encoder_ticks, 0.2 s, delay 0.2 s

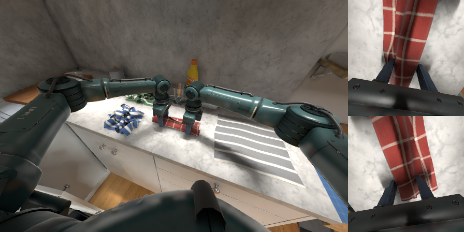R joints 82 6 -90 70 83 -86 -15, 506 22 930, 1 1 -100, 98 -19 1, 46. L joints 87 32 -97 82 89 -81 -50, 530 161 930, 1 0 -100, -99 17 -1, 53. Torso joints 425. Base. Head 12 42. Camera 111 17 1360, 73 15 -67, 21 -98 0
2986,2115,1020,2845,2993,1071,1880,46,3040,2409,944,2978,3055,1125,1484,53,425,0,0,2048,2184,2526

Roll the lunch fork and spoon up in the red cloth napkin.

2986,2115,1020,2845,2993,1071,1880,41,3040,2409,944,2979,3055,1125,1484,47,425,0,0,2048,2186,2526
